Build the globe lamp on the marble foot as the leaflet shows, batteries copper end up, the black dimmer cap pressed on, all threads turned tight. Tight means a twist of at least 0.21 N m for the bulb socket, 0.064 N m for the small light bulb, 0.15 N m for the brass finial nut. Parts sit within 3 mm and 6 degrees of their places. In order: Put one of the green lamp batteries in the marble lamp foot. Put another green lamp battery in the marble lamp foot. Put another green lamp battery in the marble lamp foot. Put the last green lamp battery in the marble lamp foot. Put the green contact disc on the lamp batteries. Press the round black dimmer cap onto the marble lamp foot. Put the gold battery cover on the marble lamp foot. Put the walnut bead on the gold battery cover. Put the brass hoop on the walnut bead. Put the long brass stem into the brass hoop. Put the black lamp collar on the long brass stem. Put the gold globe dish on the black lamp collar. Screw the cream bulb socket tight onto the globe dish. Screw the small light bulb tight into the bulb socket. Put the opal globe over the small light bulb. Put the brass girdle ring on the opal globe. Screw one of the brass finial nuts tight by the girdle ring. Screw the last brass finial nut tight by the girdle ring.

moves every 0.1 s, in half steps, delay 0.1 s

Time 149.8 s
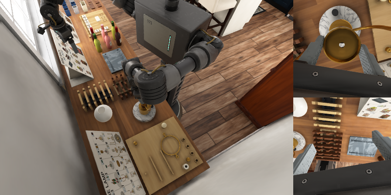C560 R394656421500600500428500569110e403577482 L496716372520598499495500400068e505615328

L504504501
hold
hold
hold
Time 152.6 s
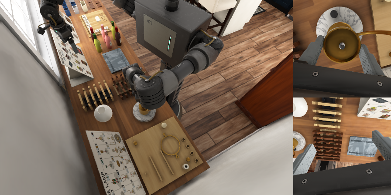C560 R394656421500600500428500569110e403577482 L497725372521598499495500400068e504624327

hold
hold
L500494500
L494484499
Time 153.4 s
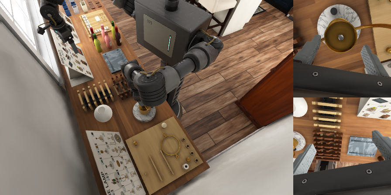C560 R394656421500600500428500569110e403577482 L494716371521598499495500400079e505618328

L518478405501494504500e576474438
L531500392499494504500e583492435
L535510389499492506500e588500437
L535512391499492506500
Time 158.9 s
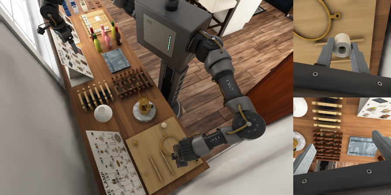C560 R393656421500600500428500569110e403577482 L542739286500600500513500401031e592636298

L406452552500512500500e423480490
L408454555502512500500e422478492
L407452560500514500500e419476497
L415456566500514500500e420474501
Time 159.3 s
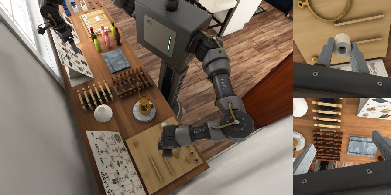C560 R394656421500600500428500569110e403577482 L523729296500600500504500400031e577632297

L419458571500514500500
L427460580502512500500
L431462587502512500500e415478514
L440466593500514500500e416460518
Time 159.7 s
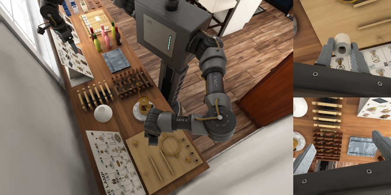C560 R394656421500600500428500569110e403577482 L507721310500600500495500400031e561627297

L448470599500514500500e415458523
L456472605500514500500e416468527
L463476610502512500500e419480530
L470480612502512500500
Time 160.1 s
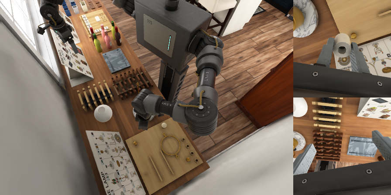C560 R394656421500600500428500569110e403576482 L497714329500600499486499401031e544620302

L474482613500512500500e412476544
L476484615500512500500e408466553
L478484612500512500500e409468559
L486486611502512500500e416482562
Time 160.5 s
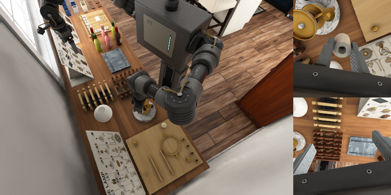C560 R394656421500600500428500569110e403577482 L491711352500600499478499402031e526615311

L494490602502512500500
L517502570502510500500
L538514536
L541516509
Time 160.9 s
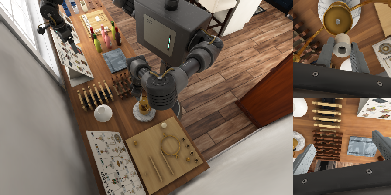C560 R393656422500600500428500569110e403576482 L490709372500600499470500405031e512613322

L532512496
hold
hold
hold
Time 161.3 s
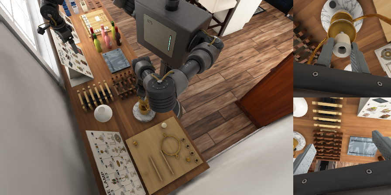C560 R394656421500600500428500569110e403576482 L497712372500600500470500405031e513616321

L500500502
hold
hold
L502500500500502500500
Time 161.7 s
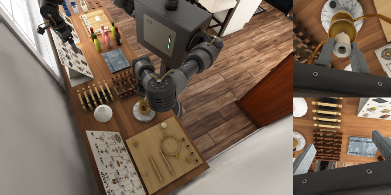C560 R393656422500600500428500569110e403576482 L496712372500600500470500405031e513616321

L500502500
L500506500
L500508500
L500510500
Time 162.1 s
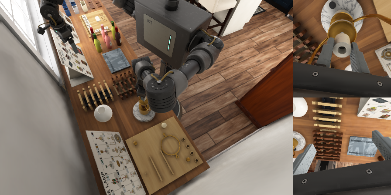C560 R394656421500600500428500569110e403576482 L497712372500600500469500405031e513616321

L500510500
L502510500
L502508500
L500508500
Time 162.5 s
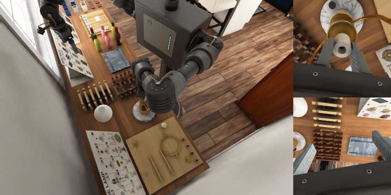C560 R394656421500600500428500569110e403576482 L497714372500600500469500405031e512618320

L500510500
L500510500
L500508500
L500506500
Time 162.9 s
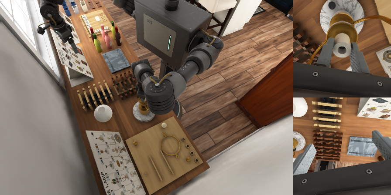C560 R394656421500600500428500569110e403576482 L497716372500600500469500405031e512620320

hold
L500504502
L500506502
L500508500
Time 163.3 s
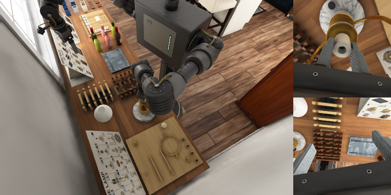C560 R394656421500600500428500569110e403576482 L496717372500600500469500405031e512621320

L500510500
L500510500
L502508500
hold
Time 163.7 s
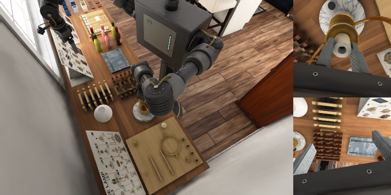C560 R394656421500600500428500569110e403576482 L497719372500600500469500405031e512623320

hold
L500504500500522500500
L500504500500550500500
L500504500500582500500e495494505
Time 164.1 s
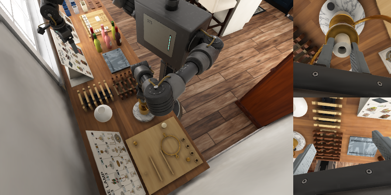C560 R394656422500600500428500569110e403576482 L497719372500600500465500406031e512623320

L500504500500604500500
L500504500500618500500
L500502500500620500500
L500502500500622500500
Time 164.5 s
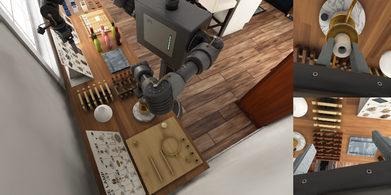C560 R394656422500600500428500569110e402576482 L497719372500600500410500456031e511622321

L500502500500622500500
L500502500500622500500e499498502
L500502500500620500500
L500502500500622500500
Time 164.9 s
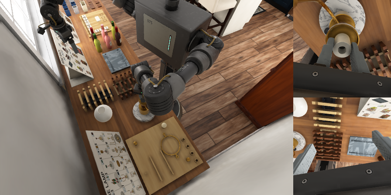C560 R394656422500600500428500569110e403576482 L497720372500600500407500536031e511623321

L500502500500622500500e499500502
L500502500500622500500
L500502500500620500500
L498502500500622500500e499500502
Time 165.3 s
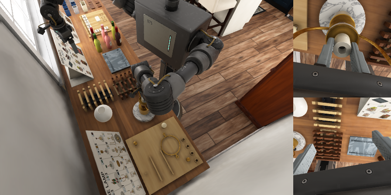C560 R394656421500600500428500569110e403577482 L497720372500600500464500593031e511622321

L498502500500620500500
L498502500500622500500
L498502500500620500500e497494503
L498502500500622500500
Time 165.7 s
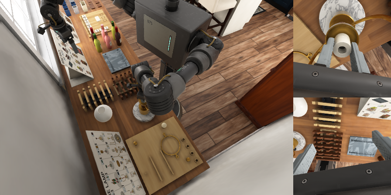C560 R394656421500600500428500569110e403577482 L497720372500600500544500590031e511622321

L498502500500622500500
L498502500500620500500
L500502500500620500500
L500502500500620500500
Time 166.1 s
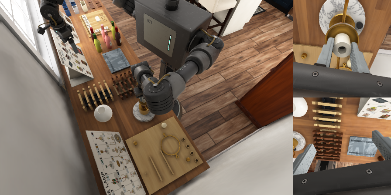C560 R394656421500600500428500569110e402576482 L497720372500600500596500528031e511621321

L500500500500622500500e498496507
L500500500500620500500
L500500500500616500500
L500500500498596500500
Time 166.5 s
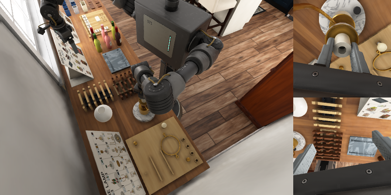C560 R394656422500600500428500569110e403577482 L497720372500600500585500448031e511621321

L500500500498572500500
L500500500500540500500
L500500500500516500500
hold
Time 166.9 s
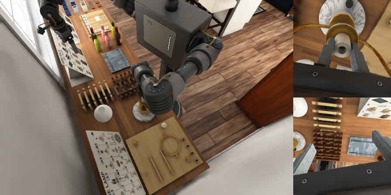C560 R394656421500600500428500569110e403577482 L497720372500600500556500417031e511622321

hold
L500500500500500500510
L500500500500500500507
hold
hold
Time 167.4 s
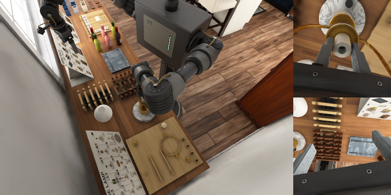C560 R394656421500600500428500569110e403577482 L497720372500600500555500417041e511622321

L500500500500496500500
L500500500500478500500
L500500500500454500500e496498507
L500500500500422500500
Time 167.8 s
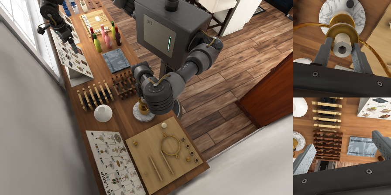C560 R394656421500600500428500569110e403577482 L496720372500600500563500422038e511622321

L500500500500398500500
L502500501500386500500
L502500501500384500500e497500505
L500500500500384500500
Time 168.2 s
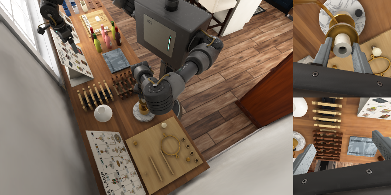C560 R394656421500600500428500569110e403577482 L497720372500600500598500480038e511622321

L500500500500382500500
L500500500500382500500
L500500500500382500500e499498502
L500500500498384500500
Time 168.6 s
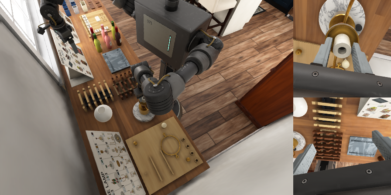C560 R394656422500600500428500569110e403577482 L497720372500600500582500557038e511622321

L500500500498384500500
L500500500500382500500
L500500500500382500500e501500498
L502500500500384500500
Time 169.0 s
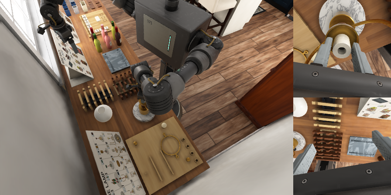C560 R394656422500600500428500569110e403577482 L496720372500600500515500599038e511622321

L502498500500384500500
L500498500500382500500
L500500500498382500500e497500503
L500500500498384500500
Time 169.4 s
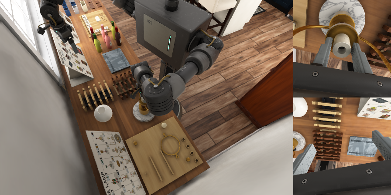C560 R394656421500600500428500569110e403577482 L496720372500600500439500579038e512623321

L500500500500384500500
L500500500500384500500e500496500
L502500500500384500500
L502500500500382500500
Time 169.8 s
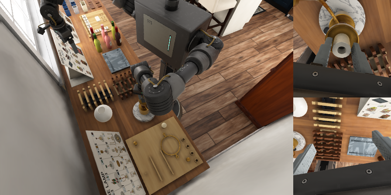C560 R394656421500600500428500569110e403577482 L496720372500600500401500512038e511623321

L500500502500382500500
L500500500500384500500
L500500500498384500500e497500503
L500500500500382500500
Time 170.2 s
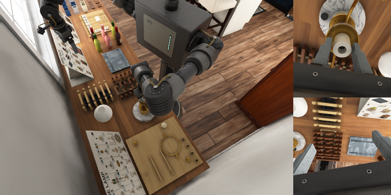C560 R394656421500600500428500569110e403577482 L497720372500600500423500437038e511623321

L500498500500388500500
L500498500500406500500e500496500
L500500500500430500500
L500500500500460500500
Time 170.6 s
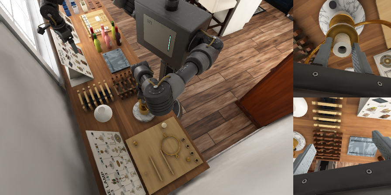C560 R394656421500600500428500569110e403577482 L497720372500600500477500403038e511623321

hold
hold
L502500500500500500462
hold
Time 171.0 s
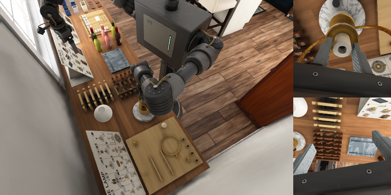C560 R394656421500600500428500569110e403576482 L496720372500600500494500400038e511623321

hold
hold
L500500500500504500500
L500500500500524500500
L500500500500548500500
